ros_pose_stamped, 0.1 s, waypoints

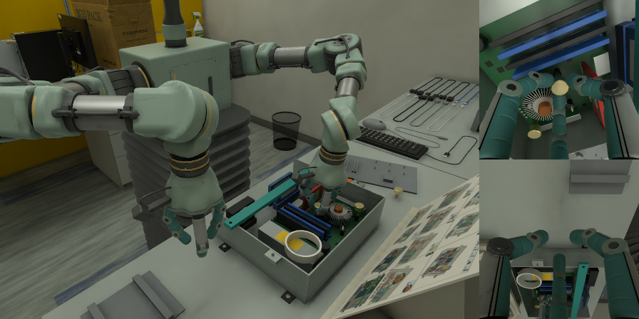R 491 -303 187, 0 0 -100, -87 49 0, 32, tips 0 -24 147, 21 12 147, -21 12 147. L 513 59 65, -10 0 -99, -98 -17 10, 18, tips 0 18 146, 14 -8 146, -15 -8 146. Base. Camera 833 -525 587, -62 59 -51, 70 72 -2
right_pose: {position: {x: 0.4907, y: -0.3033, z: 0.1873}, orientation: {x: -0.506, y: 0.863, z: 0.000, w: 0.001}}
right_gripper: {position: 0.0324}
right_thumb: {thumb_x: 0.0000, thumb_y: -0.0242, thumb_z: 0.1468}
right_index: {index_x: 0.0209, index_y: 0.0119, index_z: 0.1469}
right_middle: {middle_x: -0.0209, middle_y: 0.0124, middle_z: 0.1469}
left_pose: {position: {x: 0.5129, y: 0.0589, z: 0.0649}, orientation: {x: 0.765, y: -0.642, z: -0.037, w: 0.033}}
left_gripper: {position: 0.0180}
left_thumb: {thumb_x: 0.0000, thumb_y: 0.0179, thumb_z: 0.1457}
left_index: {index_x: 0.0141, index_y: -0.0078, index_z: 0.1457}
left_middle: {middle_x: -0.0148, middle_y: -0.0082, middle_z: 0.1460}
base: {forward: 0.0000, left: 0.0000, turn_left: 0.000}

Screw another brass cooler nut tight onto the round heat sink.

right_pose: {position: {x: 0.4906, y: -0.3027, z: 0.1875}, orientation: {x: -0.506, y: 0.863, z: 0.003, w: -0.001}}
right_gripper: {position: 0.0321}
right_thumb: {thumb_x: 0.0000, thumb_y: -0.0244, thumb_z: 0.1472}
right_index: {index_x: 0.0209, index_y: 0.0118, index_z: 0.1469}
right_middle: {middle_x: -0.0205, middle_y: 0.0123, middle_z: 0.1468}
left_pose: {position: {x: 0.5126, y: 0.0590, z: 0.0643}, orientation: {x: 0.570, y: -0.820, z: -0.027, w: 0.044}}
left_gripper: {position: 0.0033}
left_thumb: {thumb_x: 0.0000, thumb_y: 0.0024, thumb_z: 0.1387}
left_index: {index_x: -0.0037, index_y: 0.0035, index_z: 0.1349}
left_middle: {middle_x: 0.0055, middle_y: 0.0013, middle_z: 0.1343}
base: {forward: 0.0002, left: 0.0000, turn_left: -0.001}
